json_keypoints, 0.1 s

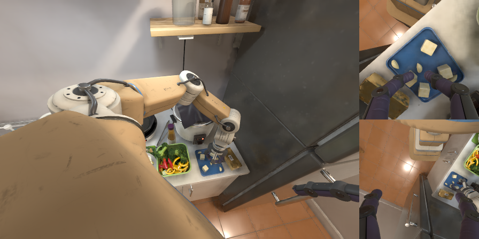R 260 -84 473, 0 0 -100, 0 100 0, 126, tips 0 -74 146, 0 74 147. L 380 201 62, 0 0 -100, -47 88 0, 17, tips 0 17 146, 0 -16 147. Base. Head 54 47. Camera 62 66 704, 39 55 -73, 81 -58 0
{"right": {"points": [260.2, -83.8, 593.2, 260.1, -157.2, 473.4, 260.1, -11.1, 473.0], "thumb": [0.0, -74.4, 146.1], "index": [0.0, 73.7, 146.7]}, "left": {"points": [380.5, 200.7, 181.8, 371.3, 216.9, 61.9, 388.5, 184.3, 61.8], "thumb": [0.0, 17.1, 146.4], "index": [0.0, -16.3, 146.5]}, "base": [0.0, 0.0, 0.000], "head": [0.950, 0.819]}

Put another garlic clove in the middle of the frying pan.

{"right": {"points": [260.1, -84.0, 593.1, 260.1, -157.3, 473.3, 260.1, -11.2, 473.0], "index": [0.0, 73.6, 146.8]}, "left": {"points": [379.0, 201.4, 158.7, 370.0, 217.9, 38.7, 387.0, 184.8, 38.7], "thumb": [0.0, 17.9, 146.6], "index": [0.0, -16.8, 146.3]}, "head": [0.949, 0.818]}
